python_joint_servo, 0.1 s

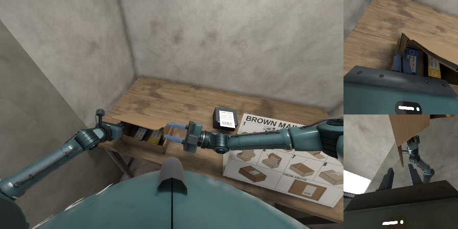R joints 64 39 -115 98 51 42 138, 403 14 208, 20 97 12, -62 22 -75, 40. L joints 10 51 -37 107 18 -33 37, 510 243 112, 78 -26 -57, -30 -95 3, 2. Torso joints 505. Base. Head 0 48. Camera 108 0 631, 67 0 -74, 0 -100 0
right.servo_j([1.125, 0.686, -2.001, 1.702, 0.896, 0.741, 2.401])
right.gripper.move(0.040)
left.servo_j([0.178, 0.887, -0.647, 1.871, 0.308, -0.572, 0.649])
left.gripper.move(0.002)
torso.move(0.505)
base.move(0.000, 0.000, 0.000)
head.move(0.002, 0.837)

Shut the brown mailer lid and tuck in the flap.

right.servo_j([1.110, 0.640, -1.971, 1.687, 0.921, 0.705, 2.382])
right.gripper.move(0.030)
left.servo_j([0.184, 0.888, -0.651, 1.867, 0.318, -0.574, 0.647])
left.gripper.move(0.000)
head.move(0.000, 0.837)
